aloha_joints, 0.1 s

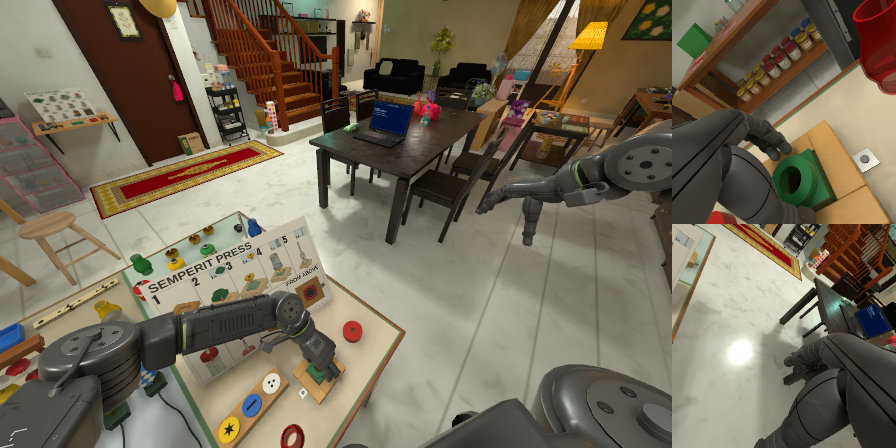R joints 71 121 -55 126 102 -63 11, 331 -453 405, 0 0 -100, 100 0 0, 81, tips 13 -10 103, 18 89 104, 3 90 105, -11 90 102, -24 88 86. L joints 66 11 -106 83 109 -57 -84, 334 -62 41, -2 0 -100, 81 58 -2, 53, tips 12 -7 104, 20 -71 106, 5 -74 105, -8 -34 51, -18 -33 48. Torso joints 807. Base. Camera 132 -32 686, 72 -27 -65, -35 -94 0
[1.158, 0.198, -1.856, 1.453, 1.903, -1.003, -1.468, 0.66, 0.012, -0.007, 0.104, 0.020, -0.071, 0.106, 0.005, -0.074, 0.105, -0.008, -0.034, 0.051, -0.018, -0.033, 0.048, 1.238, 2.111, -0.954, 2.204, 1.788, -1.093, 0.191, 1.00, 0.013, -0.010, 0.103, 0.018, 0.089, 0.104, 0.003, 0.090, 0.105, -0.011, 0.090, 0.102, -0.024, 0.088, 0.086, 0.807, 0.000, 0.000, 0.000]

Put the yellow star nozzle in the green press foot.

[1.194, 0.223, -1.843, 1.514, 1.907, -1.015, -1.430, 0.68, 0.013, -0.005, 0.104, 0.020, -0.074, 0.106, 0.005, -0.074, 0.106, -0.008, -0.034, 0.055, -0.018, -0.033, 0.049, 1.238, 2.112, -0.954, 2.205, 1.788, -1.093, 0.192, 1.00, 0.013, -0.010, 0.103, 0.018, 0.089, 0.104, 0.003, 0.090, 0.105, -0.011, 0.090, 0.102, -0.024, 0.088, 0.086, 0.807, 0.000, 0.000, 0.000]
